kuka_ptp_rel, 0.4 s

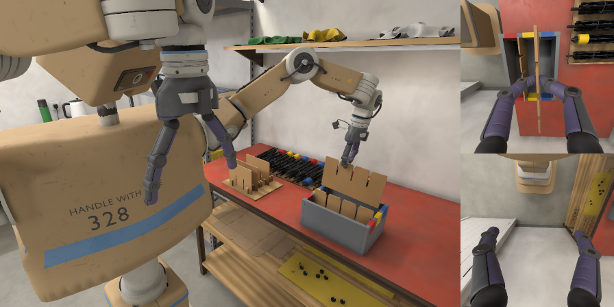R joints 154 -18 -138 56 69 96 -156, 283 34 1269, 0 0 -100, 0 100 0, 126, tips 0 -74 146, 0 74 147. L joints -27 135 -33 69 -42 60 3, 239 690 1049, -12 -3 -99, -2 100 -3, 0, tips 0 8 145, 0 -6 146. Torso joints 518. Base. Camera 577 -154 1447, -69 61 -39, 67 74 -4

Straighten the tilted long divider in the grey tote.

L: PTP_REL {A1 -1.67, A2 -1.08, A3 1.39, A4 -0.43, A5 0.61, A6 -0.99, A7 0.86}
L: GRIP(0.5)
